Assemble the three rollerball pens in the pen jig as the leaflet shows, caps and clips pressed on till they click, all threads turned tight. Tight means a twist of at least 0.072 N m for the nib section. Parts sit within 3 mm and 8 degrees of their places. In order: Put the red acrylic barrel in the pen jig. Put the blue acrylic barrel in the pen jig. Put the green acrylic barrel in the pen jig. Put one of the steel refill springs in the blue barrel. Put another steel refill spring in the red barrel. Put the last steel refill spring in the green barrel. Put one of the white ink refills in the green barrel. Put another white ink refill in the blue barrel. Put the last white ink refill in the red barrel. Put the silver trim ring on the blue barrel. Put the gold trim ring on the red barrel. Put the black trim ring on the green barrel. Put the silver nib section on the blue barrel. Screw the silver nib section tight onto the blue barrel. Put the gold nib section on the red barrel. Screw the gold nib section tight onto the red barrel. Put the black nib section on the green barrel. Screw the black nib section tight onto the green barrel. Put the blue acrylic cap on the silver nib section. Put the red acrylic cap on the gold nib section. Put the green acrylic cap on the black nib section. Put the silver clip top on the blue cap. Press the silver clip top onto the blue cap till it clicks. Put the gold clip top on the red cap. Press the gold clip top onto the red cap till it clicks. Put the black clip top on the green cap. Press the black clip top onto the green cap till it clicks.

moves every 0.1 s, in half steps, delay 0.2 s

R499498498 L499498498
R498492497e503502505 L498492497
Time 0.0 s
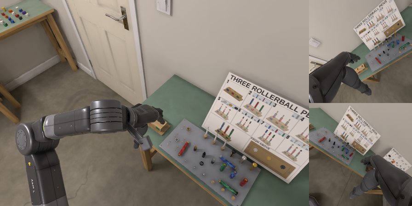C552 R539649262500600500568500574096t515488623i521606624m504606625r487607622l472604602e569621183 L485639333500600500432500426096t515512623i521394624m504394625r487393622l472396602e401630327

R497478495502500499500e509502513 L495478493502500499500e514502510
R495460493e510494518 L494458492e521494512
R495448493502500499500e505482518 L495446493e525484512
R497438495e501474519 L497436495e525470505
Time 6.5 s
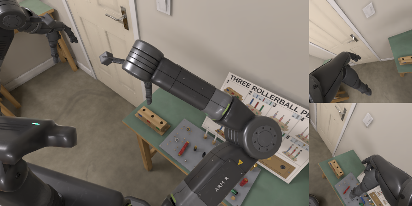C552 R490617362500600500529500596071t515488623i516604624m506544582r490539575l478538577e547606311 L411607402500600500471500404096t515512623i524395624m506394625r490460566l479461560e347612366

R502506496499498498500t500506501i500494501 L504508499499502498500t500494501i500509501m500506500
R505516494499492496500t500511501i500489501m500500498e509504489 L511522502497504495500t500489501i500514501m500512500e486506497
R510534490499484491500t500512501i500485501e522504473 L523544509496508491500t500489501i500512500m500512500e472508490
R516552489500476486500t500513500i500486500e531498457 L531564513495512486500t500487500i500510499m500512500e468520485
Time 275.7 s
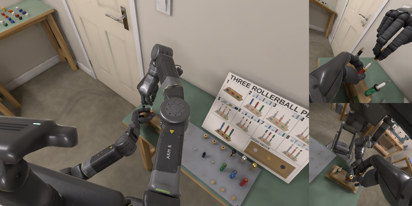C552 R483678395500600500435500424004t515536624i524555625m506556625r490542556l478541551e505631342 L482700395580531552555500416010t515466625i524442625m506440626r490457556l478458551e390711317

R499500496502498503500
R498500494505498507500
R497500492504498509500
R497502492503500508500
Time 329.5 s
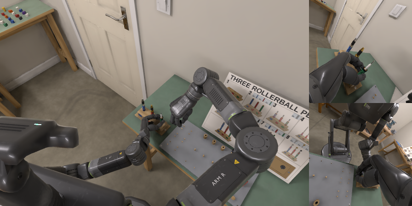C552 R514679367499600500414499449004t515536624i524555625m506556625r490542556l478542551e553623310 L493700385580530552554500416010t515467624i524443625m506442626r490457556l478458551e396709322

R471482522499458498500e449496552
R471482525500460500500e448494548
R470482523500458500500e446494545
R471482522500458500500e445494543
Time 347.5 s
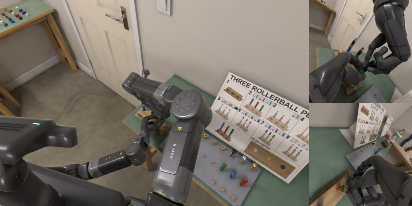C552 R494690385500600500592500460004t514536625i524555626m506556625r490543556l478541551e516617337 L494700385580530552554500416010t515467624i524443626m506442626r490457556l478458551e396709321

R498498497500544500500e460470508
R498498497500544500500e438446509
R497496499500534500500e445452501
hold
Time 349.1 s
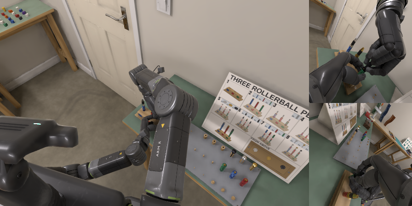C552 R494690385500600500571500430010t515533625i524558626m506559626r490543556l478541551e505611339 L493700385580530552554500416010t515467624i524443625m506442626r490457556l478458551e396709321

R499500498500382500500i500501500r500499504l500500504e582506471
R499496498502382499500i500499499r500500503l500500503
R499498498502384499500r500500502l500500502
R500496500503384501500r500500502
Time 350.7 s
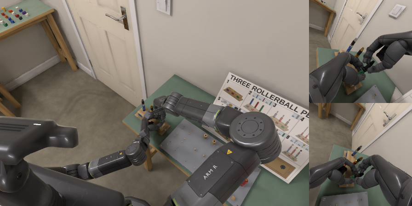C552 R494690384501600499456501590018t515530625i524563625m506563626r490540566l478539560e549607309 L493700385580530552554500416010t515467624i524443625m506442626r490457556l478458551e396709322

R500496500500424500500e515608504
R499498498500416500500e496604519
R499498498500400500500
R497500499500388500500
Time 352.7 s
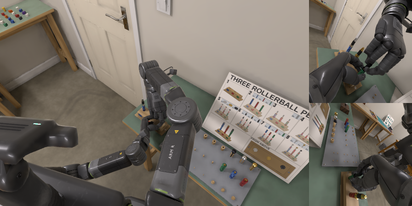C552 R494690384500600500527500404018t515530625i524563625m506563626r490540566l478539560e512628340 L493700385580530552554500416010t515467624i524443625m506442626r490457556l478458551e396709321

R499498498500504500500t500503500i500498500m500497500
R499498498500506500500t500506500i500496500m500495500
R499498498500508500500i500496500m500494500
R499498498500508500500t500505500i500496500m500494500
R499498498500510500500t500505500i500496500m500494500
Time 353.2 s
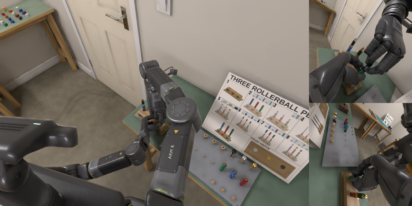C552 R494690385500600500525500403013t515532625i524561625m506561626r490540566l478539560e512629340 L493700385580530552554500416010t515467624i524443625m506442626r490457556l478458551e396709321

R499498498502518499500t500500499i500496500m500499499
R499498498502552499500t500502499i500498500m500498499e511508498
R501498497502590499500t501507498i499499499m500496498r500500499
R501498497500612500500t501512497i499497499m500494498r500500497l501501498e551510479
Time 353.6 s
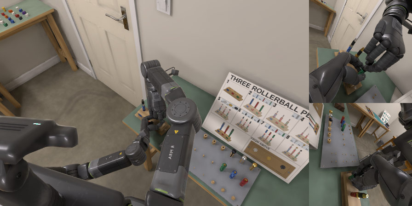C552 R494690385500600500518500402007t515535625i524557626m506556626r490540566l478539560e512629340 L493700385580530552554500416010t515467624i524443625m506442626r490457556l478458551e396709321

R501498497501618502500
R499498498501618502500t501511496i499496498m499494497r500500497l501501497e590500455
R501498497501618502500t502512496i499495498r500500497
R499496498501618502500m499493497l500500498e602490433
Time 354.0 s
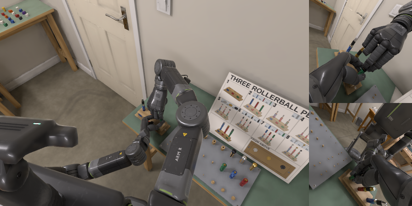C552 R494690385501600500454501411005t515536625i524557626m507556626r490540564l479540558e521631336 L493700385580530552554500416010t515467624i523443625m506442626r490457556l478458551e396709321

R498496497501618502500t502512496r500500497l500500498
R498496497501618502500l500500498e589480422
R498496497501618502500m500495498r500501497l500501498
R496496498503614501500e560454428
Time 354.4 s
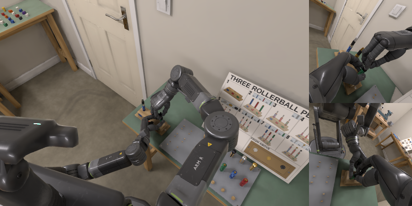C552 R494690385501600500405501470004t515537624i524557625m506555625r490540561l479540555e540630325 L493700385580530552554500416010t515467624i524443625m506442626r490457556l478458551e396709321

R496496498503606501500r500501497l500501498
R496496498503592501500e516428463
R496496498501578502500 Lt500490497m500508497
R496496498501566502500r499501499l500501498
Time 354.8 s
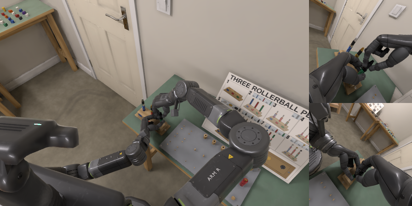C552 R494690385501600499410501543004t515537624i524557625m506555625r490541558l478541553e552622311 L493700385580530552554500416010t515467624i524443625m506442626r490457556l478458551e396709322

R494496499500562500500e451396510
R494496499500554500500e423380522
R496496498500546500500e423400522
R498496497500540500500e449444513
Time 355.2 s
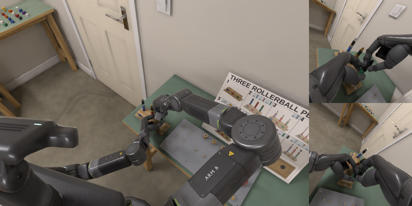C552 R494690385500600500440500580004t515537624i524557625m506555625r490542556l478542551e549606309 L493700385580530552554500416009t515466624i524442626m506441626r490457556l478458551e396709322

R498496497499538498500e486486505
R497496499499538498500
R497498499500540500500e528536498
R496498501500558500500e532556505
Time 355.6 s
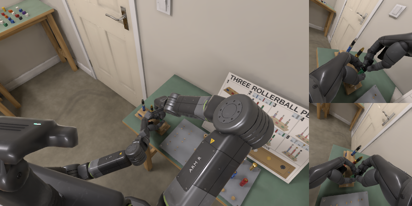C552 R494690384500600500464500593004t515537624i524557625m506555626r490542556l478542551e539593312 L493700385580530552554500416010t515466624i524442626m506441626r490457556l478458551e396709322

R497498499500582500500e527568515
R498496501500604500500e503568537
R498496501502614499500
R496496501501618497500
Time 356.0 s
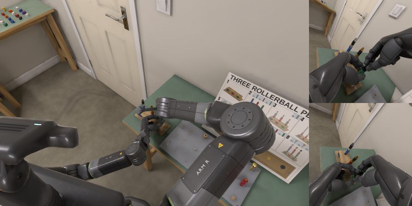C552 R494690384500600499500501600004t515537624i524557625m506555626r490542556l478542551e544602313 L493700385580530552554500416009t515466624i524442626m506441627r490457556l478458551e396709322

R496496501499618498500t501512497i498494498r500501500
R497496499499620498500e422514563
R499496498499620498500
R498496497499620498500e426524551
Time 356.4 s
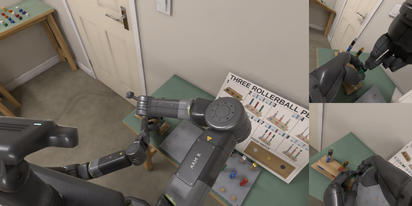C552 R494690385500600500569500572004t515537624i524557625m506555626r490542556l478542551e535609324 L493700385580530552554500416010t515466624i524442626m506441627r490457556l478458551e396709322

R498498497497620499500
R498496497497620499500e434528538
R498496497497620499500
R498496497500604500500
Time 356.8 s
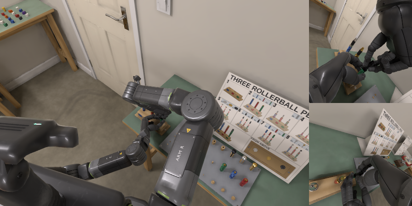C552 R494690385500600501600500503004t514536625i523557625m506555626r490543556l478542550e521613334 L494700385580530552554500416010t515466624i524442626m506441627r490457556l478458551e396709322

R498498497500578500500
R499498496500554500500e482516510
R498498497498544501500e466480507
R498498497498542501500t502509497i499496498m500496498e444452507
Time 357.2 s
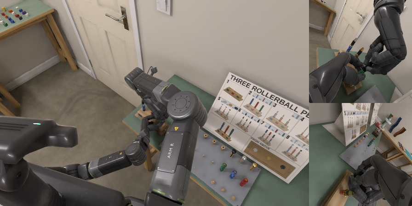C552 R494690385500600501579500439004t514537625i523557625m506555626r490543556l478542550e513620338 L494700385580530552554500416010t515466624i524442626m506441627r490457556l478458551e396709321

R499496498500538500500e437446504
R499496498500526500500l500500501
Rt502509497
hold
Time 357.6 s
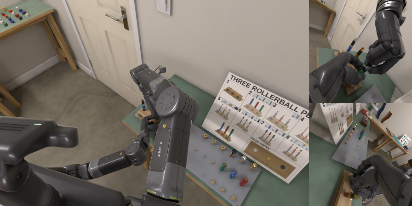C552 R494691384500600500558499419005t515536625i523557625m506555626r490543556l478542550e505613339 L493700384580530552554500416010t514467624i524443626m506441627r490457556l478458551e396709322

hold
R499496498
Rt501504499i500498499m500498499
R499496498500496500500t500501500i500500501m500499500
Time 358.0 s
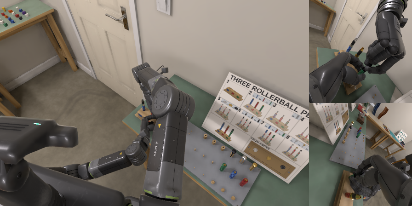C552 R494690384500600500554500416005t515536625i523557625m506555626r490543556l478542551e503612339 L494700385580530552554500416010t514467624i524443625m506441627r490457556l478458551e396709321

R499496498500492500500t500499500i500501500m500501500
R499496498502488499500t500499500i500502500m500502500 Lt501490497m500509496
R501498497502466499500t500498499i500502499m500503499e518498495
R501498497500428500500t500498500i500503500m500503500
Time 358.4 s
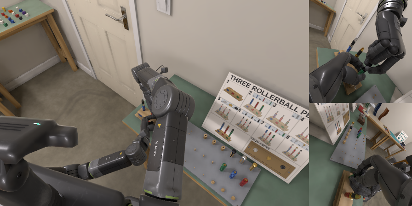C552 R494690384500600499556500417007t515535625i524558626m506556626r490543556l478542551e503612339 L493700385580530552554500416010t514467624i524443626m506442627r490457556l478458551e396709321

R501498497498396501500t500495500i500505500m500507500r500499502l501498502e548486484
R499498498500380500500i500503501m500505500r501497504l500499503e559486479
R499496498500378500500t501498500r500498506l501498505e578498473
R500496500500380500500r500499503l500499503e587504467
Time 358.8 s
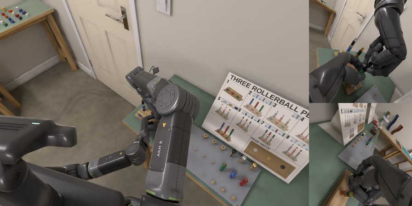C552 R494690384500600499584500446014t514532625i524562625m506560626r490543557l478542552e508610338 L493700385580530552554500416010t515467624i524443625m507442626r490457556l478458551e396709321

R500496500500380500500r500500502
R498498501503380501500r500500502l500500502
R497498499503380501500
R498498497500380500500r500500502
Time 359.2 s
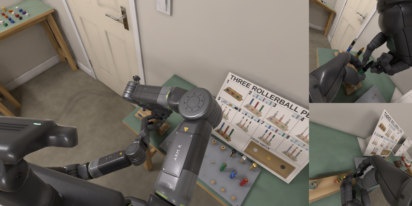C552 R494690385500600499597500524018t515530625i524563626m506564626r490540562l478540556e523610332 L493700385580530552554500416010t515467624i524443625m507442626r490457556l478458551e396709321

R501498497500380500500r500500502l501500502e583494431
R501498497500380500500r500500502
R502498499501388502500r500500502e562498435
R502498499501400502500l500499501
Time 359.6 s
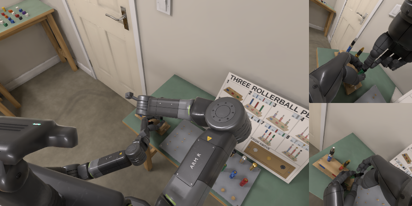C552 R494690385501600499550500586018t515530625i524563626m506564626r490540564l478540558e539608321 L493700385580530552554500416010t515467624i524443625m507442626r490457556l478458551e396709321

R502498499498412501500
R501498502501438502500
R499496503501468502500
hold
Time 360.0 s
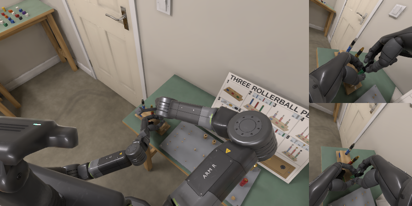C552 R494690384501600499483501599018t515530625i524563626m506564626r490540566l478539560e548607310 L494700385580530552554500416010t515467624i524443625m507442626r490457556l478458551e396709321

hold
R499498498500500500500
hold
hold
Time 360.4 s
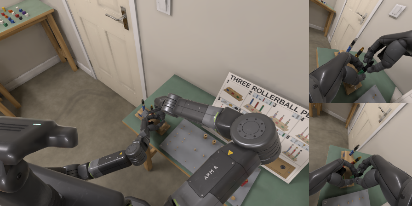C552 R494690384500600500469500595018t515530625i524563626m506564626r490540566l478539560e549607309 L494700385580530552554500416010t515467624i524443625m507442626r490457556l478458551e396709321

R497498499500504500500t500504500i500495500m500496500
R497498499500506500500t500506500i500494500m500494500e503508501
R496498498500508500500t500506500i500493500e506518501
R499498498500508500500t500501500i500493500m500494500e507520500
R497496499502510499500i500493499m500494499
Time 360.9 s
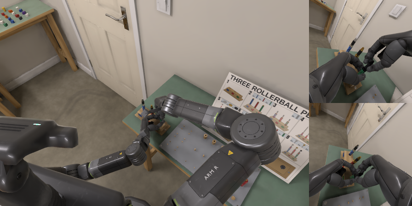C552 R494690385500600500472500596010t515533625i524559626m506559626r490540566l478539560e550608309 L493700385580530552554500416010t515467624i524443625m507442626r490457556l478458551e396709321

R497498499500518500500t500500499i500496499m500494499
R496500498499552498500t500505499i500497499m500499499e497524517
R498498497500588500500t501511497i499497499m500499499r500500499l501500499
R496498498502610499500t502515496i499495498m499497498r500500497l501500497
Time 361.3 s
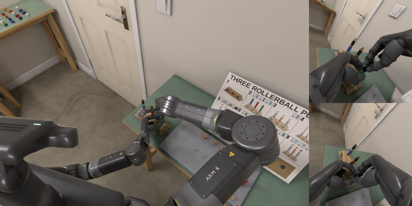C552 R494690385500600500481500598007t515532625i524553626m507554626r490540566l478539560e550610309 L494700384580530552554500416010t515467624i523443625m507442626r490457556l478458551e396709321

R497496499502616499500t503514496i498494498m499494497e435498569
R496498501499618498500i498493498m499493497r500500497l501500497
R497496499499620498500r500500497l501501497e418500571
R497498499499618498500i498493497e414506566
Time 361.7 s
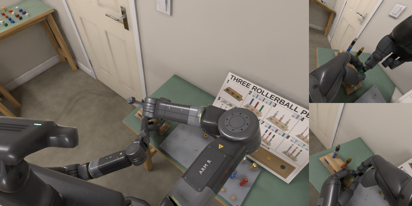C552 R494690384499600500550500587004t514535624i524553626m506556625r490540563l479539557e544614318 L494700385580530552554500416010t515467624i524443625m507442626r490457556l478458551e396709322

R499498498501616497500r500500497l500500498e416506558 Le501500504
R499498498499616498500r500500497l500500498 Lt502490497m499509495
R498498497499618498500
R499496498499618498500e442538535
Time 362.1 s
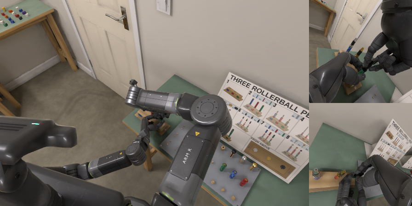C552 R494690385500600500596500527004t514535625i524553626m506555625r490540560l479539554e529614330 L494700385580530552554500416010t515467624i524443625m507442626r490457556l478458551e396708322

R498498497499614498500r500501498l500501498e440518529
R498498497500594500500e451506521
R496496498500572500500t507512496e465500512
R498498497500556500500m500492496r499501499l500501499e468488507
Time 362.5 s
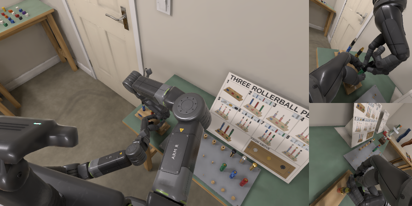C552 R494690385500600500588500452003t512536624i524552625m506556626r490541558l479540552e517620337 L494700385580530551554500416010t515467624i524443625m506442626r490457556l478458551e396709322

R497498495500552500500e446460510
R496496498500538500500e450458505
Rt507511497m499491496r500502499l500501500
hold
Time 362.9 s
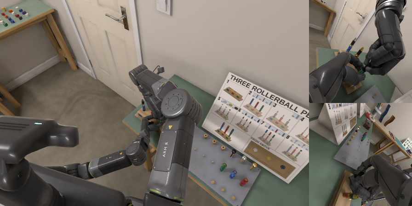C552 R494690385501600500563499423002t512536624i524551625m506557626r490541556l478541551e509617339 L494700385580530551554500416009t515467624i523443625m506442626r490457556l478458551e396709322

hold
hold
Ri499496499m500490495
Rt503506498i499498499m500494497 Lt501494499i500502500m499506498
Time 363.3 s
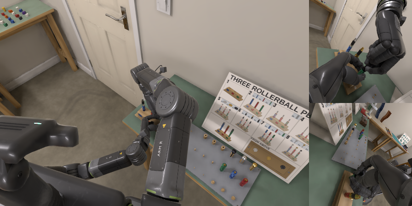C552 R494690385501600500560500420002t515537624i524551625m506557626r490543556l478542551e506614339 L494700385580530552554500416009t515467624i523443625m506442626r490457556l478458551e396709322

R498498497500496500500t500501500i500499500m500499500 Lt500499500i500501500m500501500
R498498497500492500500t500499500i500501500m500501500 Lt500501500i500499500m500499500
R497498495500488500500t500499500i500502500m500501500 Lt500501500i500498500m500499500
R498498497500472500500t500498500i500502500m500502500 Lt500502499i500498499m500498499
R498498497498438501500t500497500i500503500m500502500 Lt500502500i500497500m500498500
R498498497498406501500t500493500i501512500m500507499r500498502l500499502e529470482 Lt500505500i500493500m500494499r500502502l500501501
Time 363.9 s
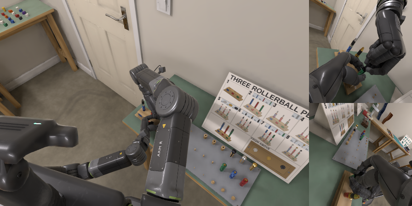C552 R494690385501600500563499423006t515535624i524553625m506559627r490543556l478542551e506614339 L494700385580530552554500416013t515469624i524442626m506440626r490457556l478458551e396709322

R498498497498388501500i501513500m500506499r500499504l500499503e555480477 Lt500504500i500494500r500501504l501503503
R499498498501384502500t501496500i499513499m500504499r500498507l501498506e574494474 Lt500501500m500497499r500502507l501502505
R500496500501386502500i498504500l500499503e582506471 L500500500l500501503
R500498500500388500500i499499500r500500504l501498503 L500504500l500500502
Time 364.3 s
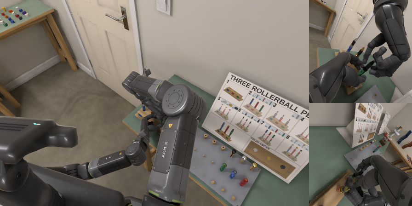C552 R494690384500600499596500473021t514529624i525564625m506565626r490542559l478541553e511609337 L493700384580530552554500416023t515473624i524435625m506434625r490458558l478461553e396709322

R499498498502388499500r500500502l501499503 L499504498r500500502l500500502
R497496499502386499500r500500502l501499503 Lr500500502
R498498497500388500500r500500502e574484445
R498498497500388500500r500500502l500500501 Lr500500502l500500502
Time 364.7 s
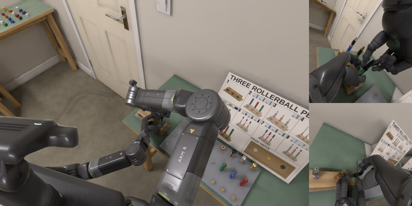C552 R494690385500600500589500546022t515528624i524565625m506566625r490541564l479539558e525609330 L494701385580530552554500416022t515472624i524435625m506434625r490459563l478461557e396709322

R499496498501388502500r500499501e577496432
R499496498501390502500 Lr500501501
R499498498501394502500 Ll501500501
R501500497498402501500e538502457
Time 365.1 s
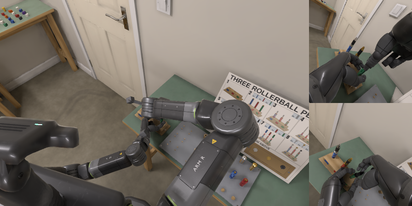C552 R494690385501600500533500594022t515528624i524565625m506566625r490540566l479539559e540607319 L494701385580530552554500416022t515472624i524435625m506434625r490459566l478461559e396710322

R500498500498418501500
R501496502501432502500
R498498501501440502500
R501498502501448502500e520536491
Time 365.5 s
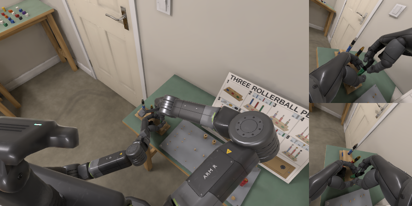C552 R494690384501600499473501596022t515528624i524565625m506566625r490540566l479539559e548607310 L494701384580530552554500416022t515472624i524435625m506434625r490460566l479461559e396709322

R498506501500466500500
R499512498e517536496
hold
hold
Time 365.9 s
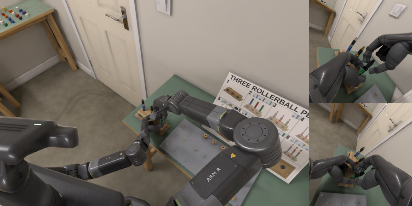C552 R494691385500600500446501584022t515528624i524565625m506566625r490540566l479539559e551611308 L494701384580531552554500416022t515472624i524435625m506434625r490460566l479461559e396709322

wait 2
Lm500501500
Lt500496500i500504500m500505500
R499498498
Lt500496500i500505500m500505500
